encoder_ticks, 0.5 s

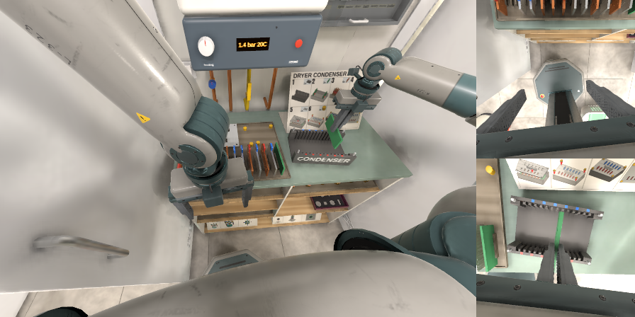R joints 83 77 -81 105 -94 89 -137, 529 -530 172, 7 -1 -100, -26 -96 -1, 6. L joints 147 -5 -122 142 -60 29 -69, 280 -3 233, 0 0 -100, 0 -100 0, 128. Torso joints 755. Camera 127 -20 632, 59 -13 -80, -22 -97 0
2988,2928,1128,3243,983,3062,487,6,3722,1996,662,3664,1361,2382,1266,128,755

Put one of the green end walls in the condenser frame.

2949,2979,1133,3122,978,3013,329,0,3722,1996,661,3665,1361,2382,1266,128,755
